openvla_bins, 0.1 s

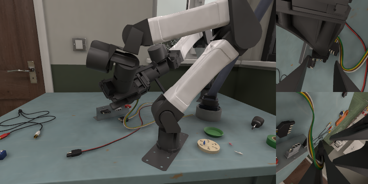R -28 23 562, -85 48 -22, 3 -37 -93, 8. L -37 17 535, -25 55 79, 54 76 -36, 46. Camera 262, 2 -97 -25

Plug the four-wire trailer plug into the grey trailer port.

130 131 132 142 119 127 0 127 124 125 128 127 125 156
